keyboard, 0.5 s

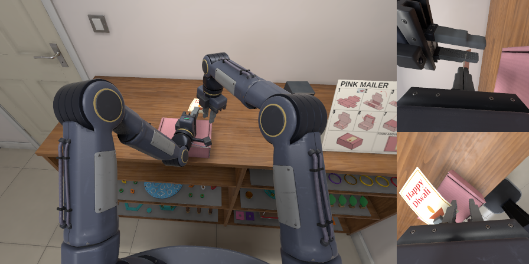R 40 522 548, -6 100 2, 63 5 -78, 26. L -7 506 569, 30 -1 95, 1 100 1, 0. Base. Camera 683, 0 74 67, 100 0 0

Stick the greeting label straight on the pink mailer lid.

R> d8 w13 q55 x3
